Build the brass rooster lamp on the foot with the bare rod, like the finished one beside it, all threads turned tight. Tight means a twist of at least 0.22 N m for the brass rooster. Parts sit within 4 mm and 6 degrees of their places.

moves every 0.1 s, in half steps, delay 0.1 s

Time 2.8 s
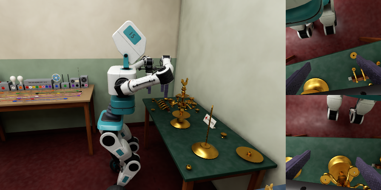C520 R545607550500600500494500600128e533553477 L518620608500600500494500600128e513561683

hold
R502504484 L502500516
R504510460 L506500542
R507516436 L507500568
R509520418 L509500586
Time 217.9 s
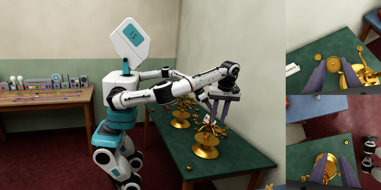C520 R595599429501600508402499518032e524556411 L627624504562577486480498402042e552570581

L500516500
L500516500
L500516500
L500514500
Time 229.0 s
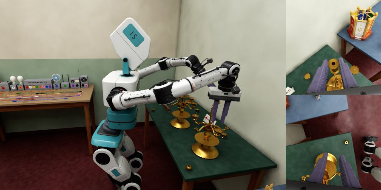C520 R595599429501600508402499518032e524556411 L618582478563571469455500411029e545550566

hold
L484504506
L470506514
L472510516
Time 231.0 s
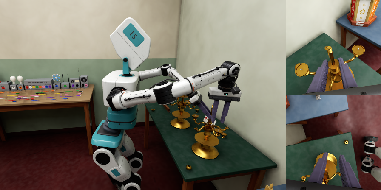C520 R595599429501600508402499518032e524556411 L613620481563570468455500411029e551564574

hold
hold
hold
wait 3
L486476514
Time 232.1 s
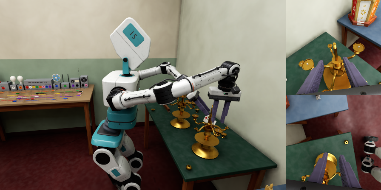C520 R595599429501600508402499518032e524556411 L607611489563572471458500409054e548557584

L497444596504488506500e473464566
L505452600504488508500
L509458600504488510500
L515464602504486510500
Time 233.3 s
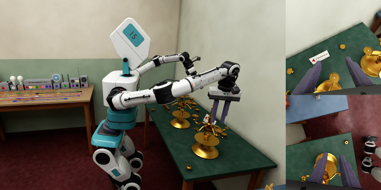C520 R595599429501600508402499518032e524556411 L618590556555583491484499401068e534554618

L535514602502486506500
L537520602502486504500e492510518
L537528600502486504500
L535536594502488504500
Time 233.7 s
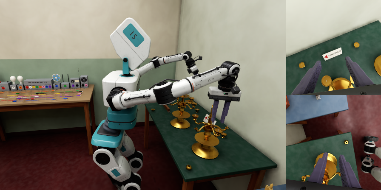C520 R595599429501600508402499518032e524556411 L626594578551586497494500400068e532557622

L535546592500488502500
L533552590500486500500
L529560584502486498500
L527568578502486496500e494528518
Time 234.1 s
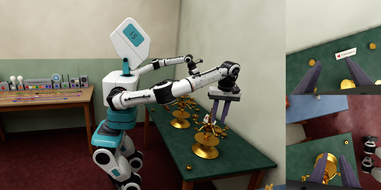C520 R595599429501600508402499518032e524556411 L633604598550587501503500400068e532564625

L525576574500486494500e492530520
L521582570500484492500e492532520
L519586562502486492500
L516588556502486492500
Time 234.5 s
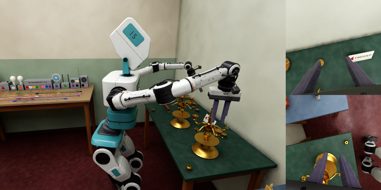C520 R595599429501600508402499518032e524556411 L638621614553585507514500401068e531571629

L514592554502486492500
L512594552502486490500
L512594548502488490500
L510596542502488490500e500534500
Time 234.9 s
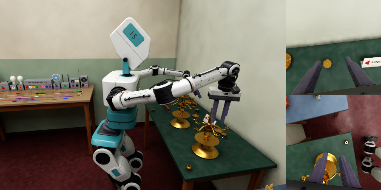C520 R595599429501600508402499518032e524556411 L641642625557581514524500403068e530580631

L508594536504490490500
L506578526502492492500
L502560516502494494500
L500532508
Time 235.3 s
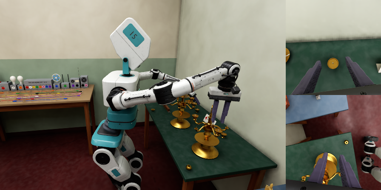C520 R595599429501600508402499518032e524556411 L643660633560577520531500405068e531587630

hold
hold
hold
L510524504
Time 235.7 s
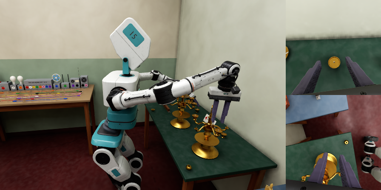C520 R595599429501600508402499518032e524556411 L643663633561577521532500405068e531588630

L520550506
L522562506
L522558508500500500500
L518546506
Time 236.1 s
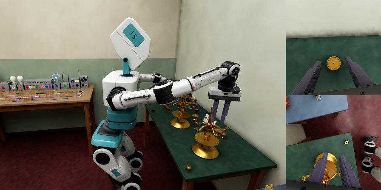C520 R595599429501600508402499518032e524556411 L647675635561577520532500405068e536595622

L512532504
L506516502
hold
hold
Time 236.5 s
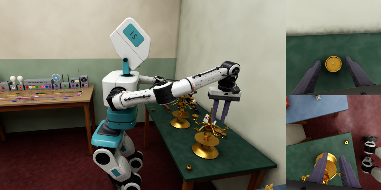C520 R595599429501600508402499518032e524556411 L649679635561577520532500405068e538599619

L500500500500500500460
L500500500500500500460
L500500500500500500460
L500500500500500500460
L500500500500500500460
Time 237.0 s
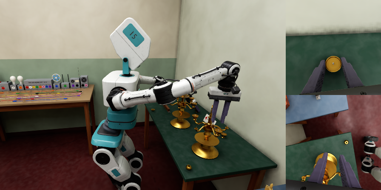C520 R595599429501600508402499518032e524556411 L649679635561577520532500405042e538599619

L500500500500500500490
L500500500500500500490
L500500500500500500490
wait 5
L500482500
L500462498
L500436488500502500500e494456522
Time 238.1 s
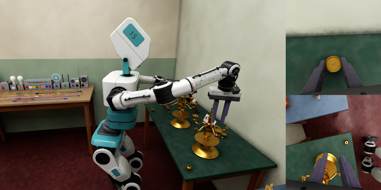C520 R595599429501600508402499518032e524556411 L649675635561577520532500405042e538597620

L500420476500506500500
L500408464500508500500
L498406458500508500500
L498404452500510500500
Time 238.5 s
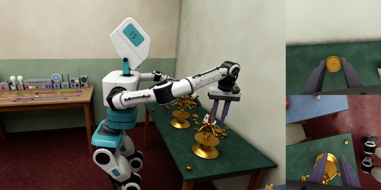C520 R595599429501600508402499518032e524556411 L649656628562576518527500404042e535586626

L498404446498512502500
L496408442498512502500
L494410442500512500500e496458502
L492412440500514500500e496458500
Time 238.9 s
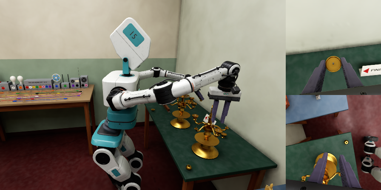C520 R595599429501600508402499518032e524556411 L648636616563577512518500402042e533577627

L493412436500514500500e498462496
L491414432500516500500e498464494
L489418430500516500500
L487420428500516500500
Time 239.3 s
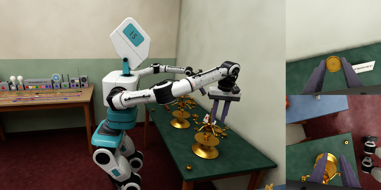C520 R595599429501600508402499518032e524556411 L646617601564577505507500400042e533569626

L485422426500516500500
L481426424498518500500
L477428420498520500500
L473434418500520500500
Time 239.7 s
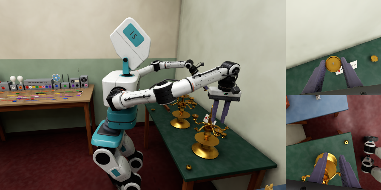C520 R595599429501600508402499518032e524556411 L641601585564576495493500400042e534563623

L469440414500520500500e504466480
L465448408500522500500
L461456408500522502500
L459466406500522502500
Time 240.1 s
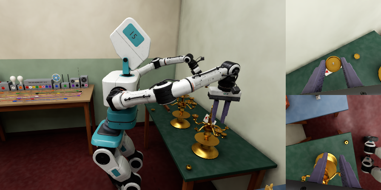C520 R595599429501600508402499518032e524556411 L634589565562577486478500403042e535557619

L457476402500522500500
L455488400498522500500e506484480
L455496400498520500500
L455504400500518500500
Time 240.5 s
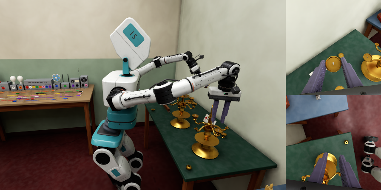C520 R595599429501600508402499518032e524556411 L624586544560577476463500407042e536554614

L455514400500518500500
L457522402500518500500e516496468
L459526404498516500500e516494464
L461530404498516500500e518498460
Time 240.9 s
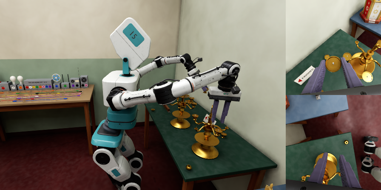C520 R595599429501600508402499518032e524556411 L615590522556577469451500413042e540553607

L461536404500514500500
L463540406500512500500
L465542406500512500500
L467544408498512500500
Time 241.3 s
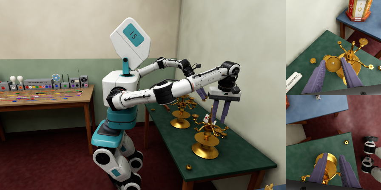C520 R595599429501600508402499518032e524556411 L606598501553577464443500418042e545554596

L469548410498510500500e516506440
L471550410500508500500
L471550410500508500500
L471554412500508500500
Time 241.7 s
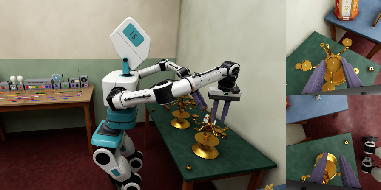C520 R595599429501600508402499518032e524556411 L600609481550577460437500422042e548557581

L475552416498508500500
L479542430498506500500
L484532450
L492516474500502500500
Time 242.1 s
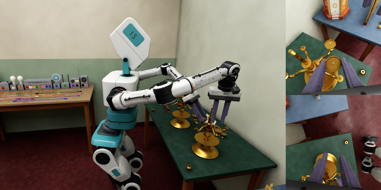C520 R595599429501600508402499518032e524556411 L595619466548577458434500425042e550562568

L498506492
hold
hold
hold
hold
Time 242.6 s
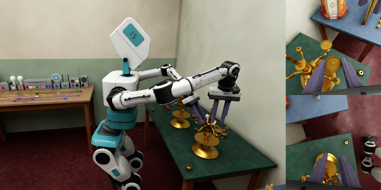C520 R595599429501600508402499518032e524556411 L595620465548577458434500425042e550562567

L500498502
hold
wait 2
L486502510500500498500
L472506522e498486522
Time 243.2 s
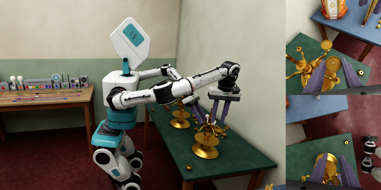C520 R595599429501600508402499518032e524556411 L594620465548577458434500425042e550562568

L470510526500500498500
L476514522502500498500
L484518514
L490520508
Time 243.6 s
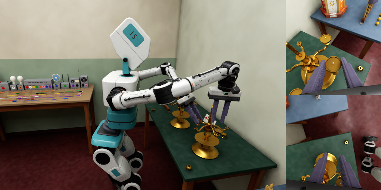C520 R595599429501600508402499518032e524556411 L589622470549576458434502425042e550560573

L494520504
L498518500
L500516500
L500516500
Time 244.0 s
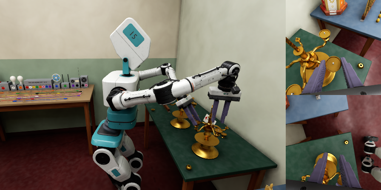C520 R595599429501600508402499518032e524556411 L588626470549576458434502425042e550562573

L500514500
L500514500
hold
hold
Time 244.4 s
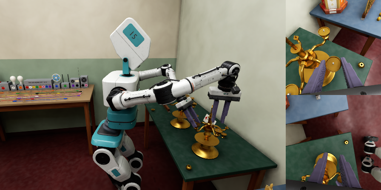C520 R595599429501600508402499518032e524556411 L588629471549576458434502425042e551564573

L500500500
hold
L500500500500500500526
hold
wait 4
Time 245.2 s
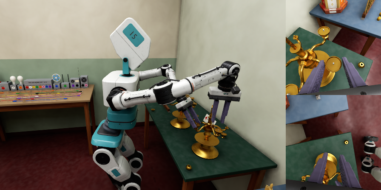C520 R595599429501600508402499518032e524556411 L588629471549576458434502425068e551564573

L500498500
L498484502
L496464504500500500480
L492442514500498500500
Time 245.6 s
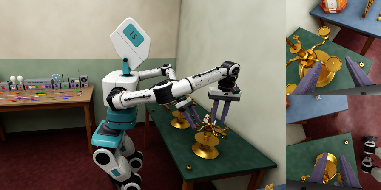C520 R595599429501600508402499518032e524556411 L587627471549576458434502425068e550562573

L488424528
L496412542500494500500
L508412552500488500500e480452540
L523418562500482500500e478456540
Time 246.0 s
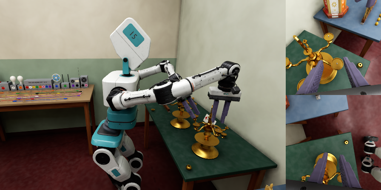C520 R595599429501600508402499518032e524556411 L586610478551576460437502423048e547553581

L533424568500480500500e480464540
L539428572500478500500e480470538
L539426572500476500500
L537428572500476498500
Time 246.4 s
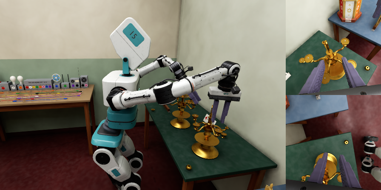C520 R595599429501600508402499518032e524556411 L593593493557576468449501414048e542546589

L533430568498476498500
L526444554498480498500
L518460536500486498500
L510480518
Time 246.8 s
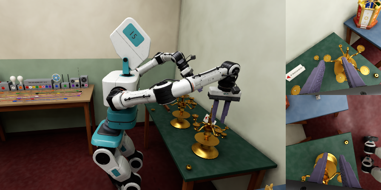C520 R595599429501600508402499518032e524556411 L600580506562575476463500407048e539542594

hold
hold
hold
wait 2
L500502498
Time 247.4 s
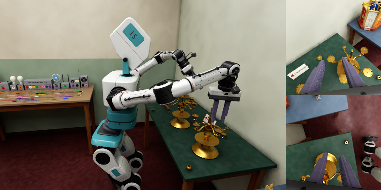C520 R595599429501600508402499518032e524556411 L601578507563574477465501406048e539542594

hold
hold
hold
R500496500 L500496500e496490500
R500484500e500484500 L500484500e496478500
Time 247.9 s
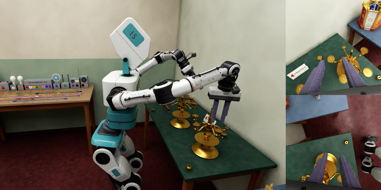C520 R595599429501600508402499518032e524555411 L601578507563574477465501406048e539541594

R500466500e500468500 L500466500e498466500
R500452500e500456502 L500454500e500458498
R500446500e502452504 L500446500e498454498
R500454500e500456502 L498452500e500456498
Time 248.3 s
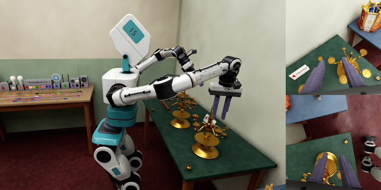C520 R595590429501600508402499518032e525547412 L601570507563574477465501406048e538532593

R500458500e500458500 L500456500e500458498
R500462500e500460500 L500462500e500460500
R500470500e498464496 L500470500e502462502
R500486500e498478494 L500486500e502476502
